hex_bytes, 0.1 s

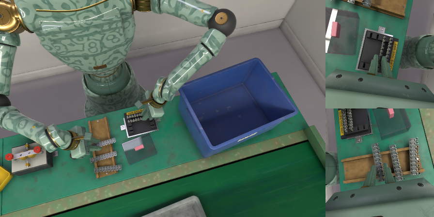R -251 893 260, 48 87 14, 31 -1 -95, 21. L -65 886 387, -42 90 -12, -28 -1 96, 11. Base. Camera 930, 1 90 43, 100 -2 0

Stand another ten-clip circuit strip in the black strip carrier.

85F7F97DB7C982976CDC28507F979A7EA81D781C8A800800800
